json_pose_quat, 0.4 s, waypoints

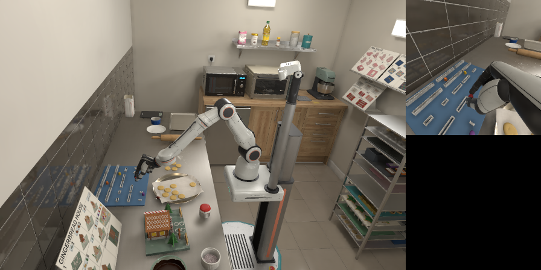R 752 23 93, 52 11 -84, 23 -97 1, 2, tips 21 49 176, 23 81 178, 9 64 90, -14 61 80, -31 59 73. Base. Camera 558 1387 1100, -12 -88 -46, -99 11 6
{"arm": {"position": [0.752, 0.023, 0.093], "rotation": [0.028, -0.954, -0.111, -0.278], "gripper": 0.002, "thumb": [0.021, 0.049, 0.176], "index": [0.023, 0.081, 0.178], "middle": [0.009, 0.064, 0.090], "ring": [-0.014, 0.061, 0.080], "little": [-0.031, 0.059, 0.073]}, "base": [0.000, 0.000, 0.000]}

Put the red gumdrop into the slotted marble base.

{"arm": {"position": [0.678, 0.093, 0.104], "rotation": [0.043, -0.948, -0.164, -0.271], "gripper": 0.000, "thumb": [0.022, 0.057, 0.174], "index": [0.023, 0.075, 0.176], "middle": [0.009, 0.064, 0.089]}}
